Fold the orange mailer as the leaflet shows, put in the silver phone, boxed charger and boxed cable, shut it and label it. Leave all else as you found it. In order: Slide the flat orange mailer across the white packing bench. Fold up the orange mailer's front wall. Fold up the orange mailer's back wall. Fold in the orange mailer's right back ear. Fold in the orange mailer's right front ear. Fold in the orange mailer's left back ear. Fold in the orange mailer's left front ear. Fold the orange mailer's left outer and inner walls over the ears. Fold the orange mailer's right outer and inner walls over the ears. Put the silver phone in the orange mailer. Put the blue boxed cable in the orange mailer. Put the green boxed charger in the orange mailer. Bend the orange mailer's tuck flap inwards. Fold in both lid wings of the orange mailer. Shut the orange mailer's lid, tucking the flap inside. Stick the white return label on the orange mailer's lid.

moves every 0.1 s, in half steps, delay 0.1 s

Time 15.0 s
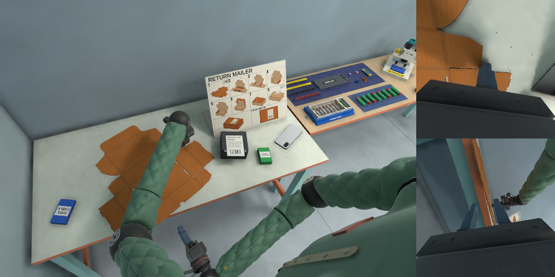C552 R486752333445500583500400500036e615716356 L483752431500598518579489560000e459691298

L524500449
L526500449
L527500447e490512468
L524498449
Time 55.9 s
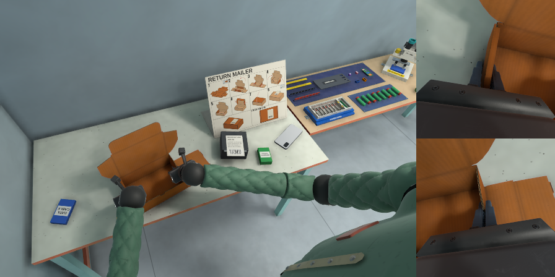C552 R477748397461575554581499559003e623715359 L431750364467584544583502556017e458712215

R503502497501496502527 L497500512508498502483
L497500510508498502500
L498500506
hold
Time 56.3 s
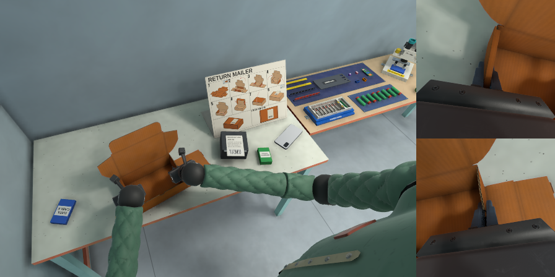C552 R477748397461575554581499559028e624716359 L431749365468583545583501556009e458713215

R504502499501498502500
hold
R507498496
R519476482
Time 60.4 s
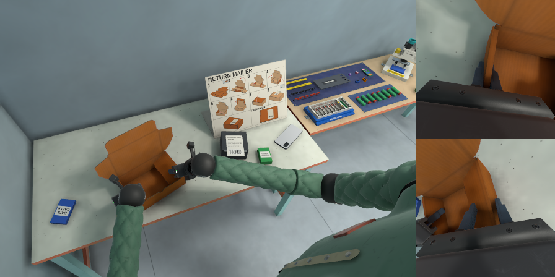C552 R477739390449578537580527554041e630715360 L429749365465583544580502560010e459713216

R489530524518498472500
R489536526516500477500
R492534521510500486500
R499526512503500495495
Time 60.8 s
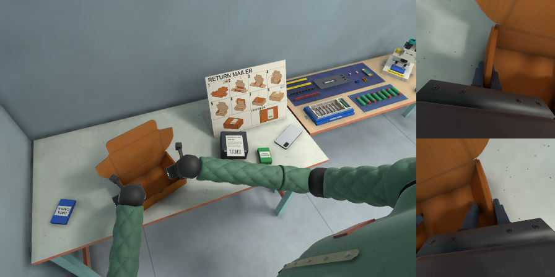C552 R475744395466582546583503556035e619712364 L430749365466583544580501559010e459713216

R506512508
R511506507502500499500
R519498513503502497497
R526494517503502497469e510492515
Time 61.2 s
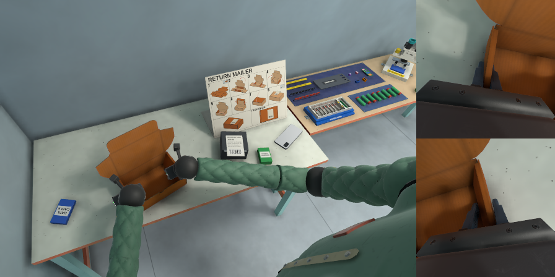C552 R475747397468582547582500557031e618712365 L430749366466583545581501559010e459713216

R519494513503502497500
R510500509
R503502505
hold
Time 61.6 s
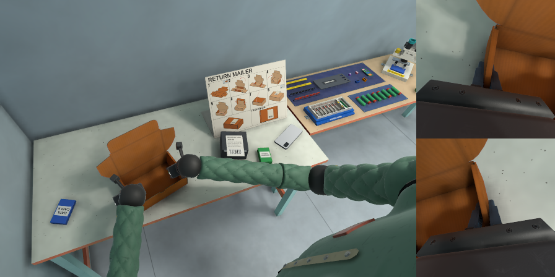C552 R477747398467582547582501557015e620711366 L430749366467583545581500559009e459713216

R503500503501504498500
R504500501497504503500
R503498503494506507500
R503496503494504507500
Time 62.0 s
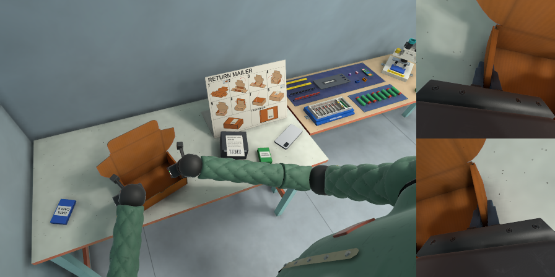C552 R477747398465582546582503557010e622712366 L430749366466583545581501559009e459713216

hold
R504496501497502505500
hold
hold
R502506501498502501504
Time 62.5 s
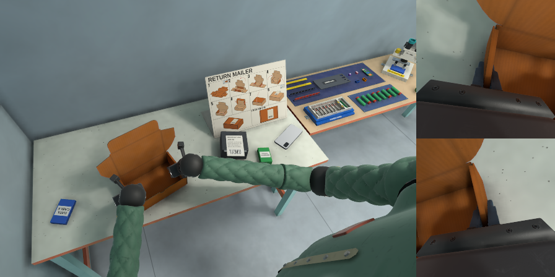C552 R477747398464582546582505556010e622712365 L430749366466583545581501559009e459713216

R502516501501502498500
R502526501503502495500
R502536501504502493500
R504536501504502493500
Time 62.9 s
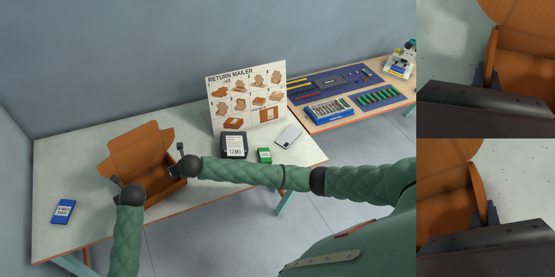C552 R477748398466582546582502557011e621712365 L430749366466583545581501559009e459713216

R501532502506504493510 L504500499504504501510
R501534502505506495506 L504500499504504501508
R499532502
hold
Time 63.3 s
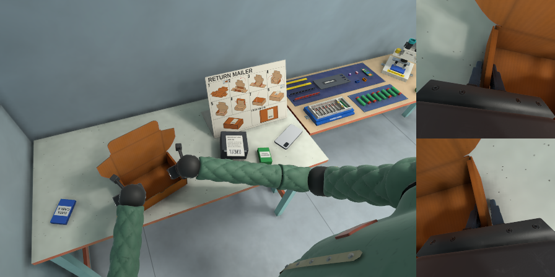C552 R477750398469584545582499557017e619712365 L430749366467583545581500558019e459713216

R499530504
hold
L500502500501502502500
hold
L501502498
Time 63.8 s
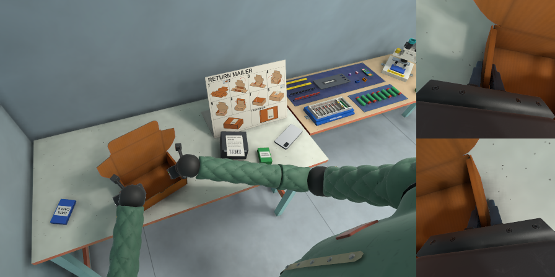C552 R477750398470584544582499557017e619712365 L431749366467582546582501557017e459713216

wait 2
R491494510509498506513e500494508 L501484498502496501513
R486460513505492505500e500484525 L501462496500490500500
R499426502494494498500e492480529 L511430482490492491500e481490516
R525404478482500489540e487482525 L521406466478498484540
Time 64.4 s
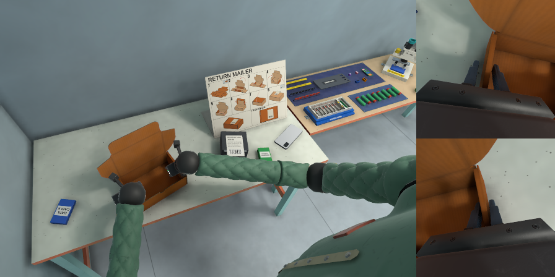C552 R475745399467585542579500561028e619710368 L430745365466584543579501561030e459713216

R551412481481508487540 L500406463473510484540
R566428499484514490535 L469422469476518487523
R582452520487522494500 L433442474480524490500
R594470534488526499500 L411458476479528492500
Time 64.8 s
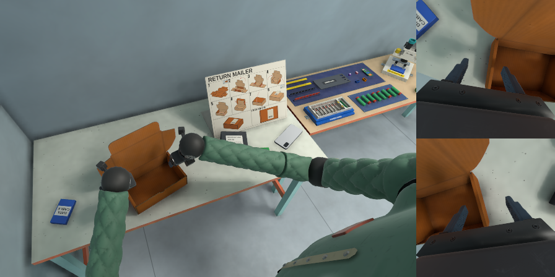C552 R485729397477592532583502555085e620707372 L427727358478593530584502554074e448707219

R601478540490528499500 L399468477481530495500
R599480539492528500500e562496502 L400470477483530495500
R600482537490528499500e562494502 L399474475483530493500
R599482539490528499500e559494497 L399478475481530493500
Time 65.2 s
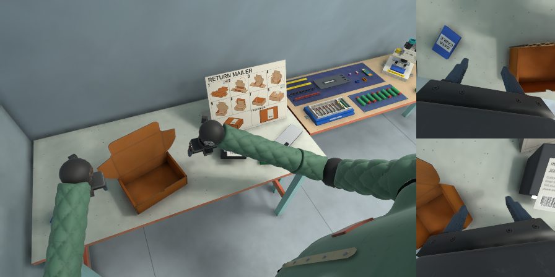C552 R506724406483594529593505536085e633708372 L405721354488597521594504533074e433694220

R598484537492528500500e557496495 L399488475481530495500
R601484540492528500500 L397498474483532495500
R599484539492528500500 L406524479483530495500
R599484541492528500500 L420544483483528495500
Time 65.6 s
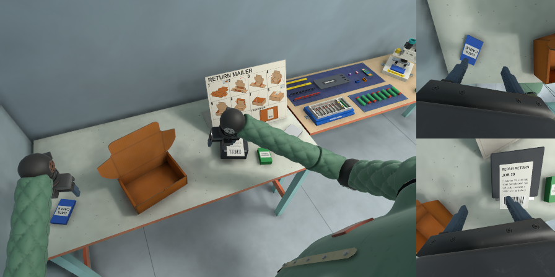C552 R527721414489596526599507516085e648707370 L382720348497600509599503510074e422683223

R597488541490526499500 L451550491486524496500
R599494541490528499500 L476544496490518499500
R599500541492528500500e553488489 L495526497
R599506541492528500500e553488489
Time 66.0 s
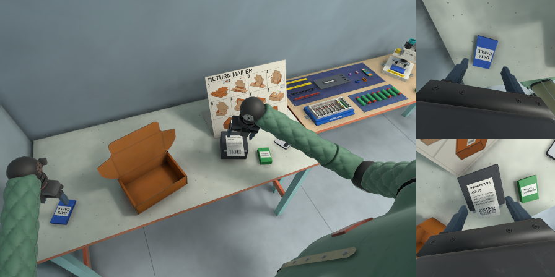C552 R548719423494598520600508494085e661705367 L373731347500600500600500494074e418679228

R601508542492528500500
R597510539490528499500
R597512541492528500500
R595514540492526500500
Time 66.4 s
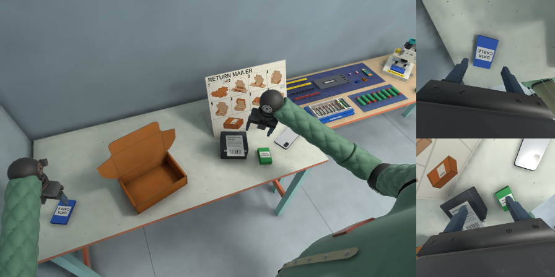C552 R571722433497599514595507471085e676702362 L373731346499600500600501494074e418679228

R597512541492526500500
R599512541492528500500
R599516541490528499500
R597518541490528499500e527488493
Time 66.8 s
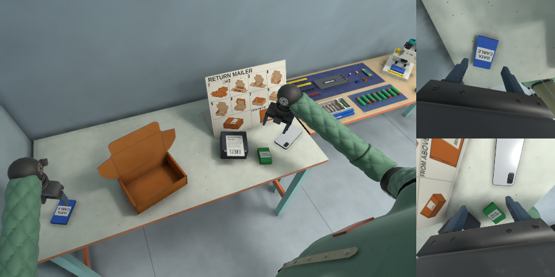C552 R592725442499600507588504452085e685700358 L373731346499600500600501494074e418679228

R595520540492528500500
R592524537492526500500
R569526527494522500500
R545522516496514499500
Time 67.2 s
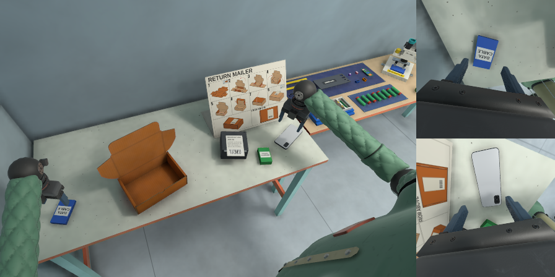C552 R610730450499600501577501436085e691699354 L373731346499600500600501494074e419679228

R521512508498506499500
R506500502500502500500
hold
hold
R501498498
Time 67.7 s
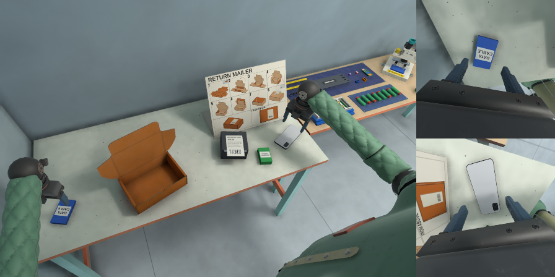C552 R613732452500600500575500433085e691699354 L373731347499600500600501494074e419679228

hold
R499498498
L499496498
hold
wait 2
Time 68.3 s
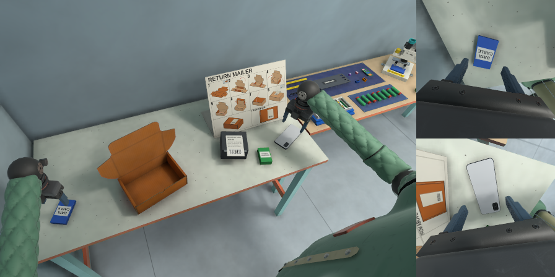C552 R613732451500600500575500434085e691699354 L372731346499600500600501494074e418679228

R502528499500500500496
R505558497
R505574497
R504568499
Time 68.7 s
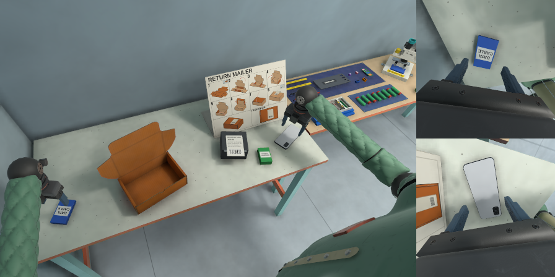C552 R613741451500600500575500434081e690700352 L372731346499600500600501494074e418679228

R502556499
R501536498
R501516498
hold
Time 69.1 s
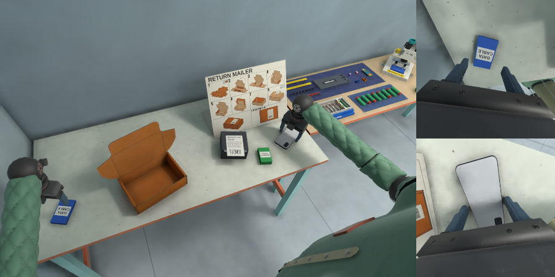C552 R613752451500600500575500434081e689702350 L372731346499600500600501494074e418679228

hold
R501496498500500500495
hold
hold
R501498498500500500495
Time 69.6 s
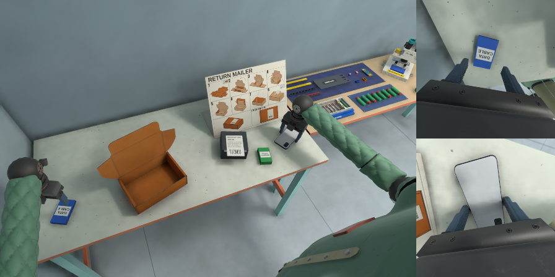C552 R613752451500600500575500434076e689703349 L372731346499600500600501494074e418679228

R501498498500500500495
R501498498502500501495
hold
hold
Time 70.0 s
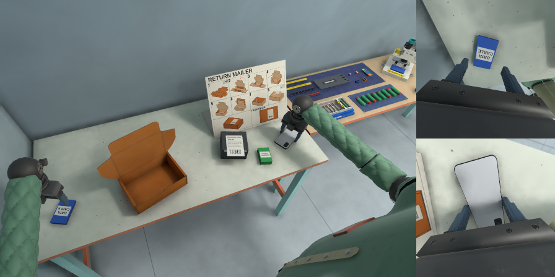C552 R613752451500600500575500434072e689703349 L372731346499600500600501494074e418679228

R500498500500500500495
hold
hold
hold
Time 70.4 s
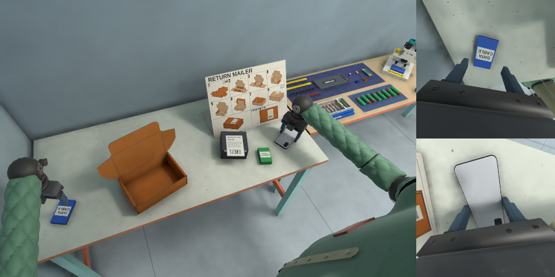C552 R613752451500600500575500434072e688703350 L372731346499600500600501494074e418679228

L499530498501502498497
L495562495501502498496
L497578495
L499574498
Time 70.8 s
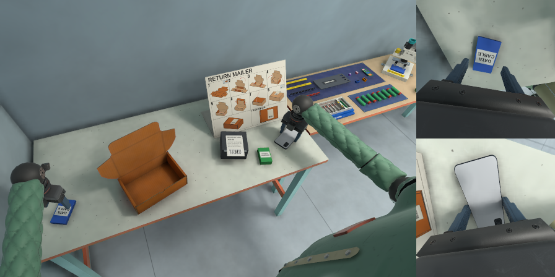C552 R613752451500600500575500434072e688703350 L371740346500600500600500493070e420680229

L502560499
L501538498
L501516498
hold
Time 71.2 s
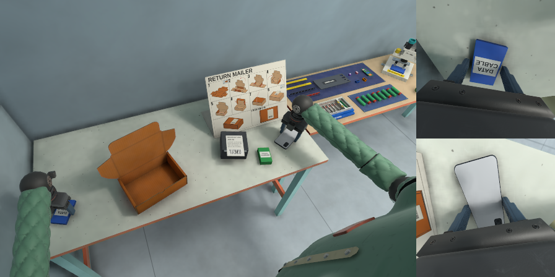C552 R613752451500600500575500434072e688703350 L372752346500600500600500493070e423684231

R502496499500500500500
L501496498500502500497
R501498498 L501496498500502500496
hold
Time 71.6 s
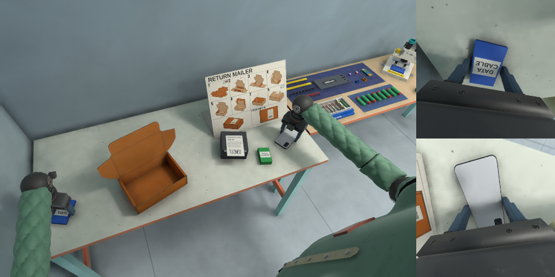C552 R614752452500600500575500434072e689703350 L372752346500600500600500492066e423684231

L501496498502500501497
hold
L501498498500500500497
hold
